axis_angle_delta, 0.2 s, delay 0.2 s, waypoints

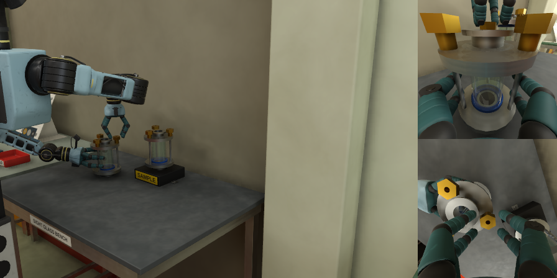R 507 -29 178, -1 0 -100, 75 -66 -1, 36, tips 18 -26 131, 19 27 131, -19 26 131, -19 -26 131. L 470 23 74, 60 -78 -16, -79 -61 0, 84, tips 19 49 131, 19 -51 132, -19 -51 132, -19 49 131. Base. Camera -738 -1191 617, 84 48 -27, 50 -87 0

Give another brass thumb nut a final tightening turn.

right position: 0.1 0.0 -0.4; rotation: -0.05 -1.00 0.08 0.3; gripper: 3.4; thumb: 0.0 0.3 0.0; index: 0.0 -0.3 0.0; middle: 0.0 -0.2 0.0; ring: 0.0 0.2 0.0
left position: -0.1 0.0 0.0; rotation: 0.16 0.27 0.95 1.0; gripper: 7.0; thumb: 0.0 -2.0 0.0; index: -0.1 3.0 0.0; middle: -0.1 3.0 0.0; ring: -0.1 -2.5 -0.1
base: 0.0 0.0 0.0
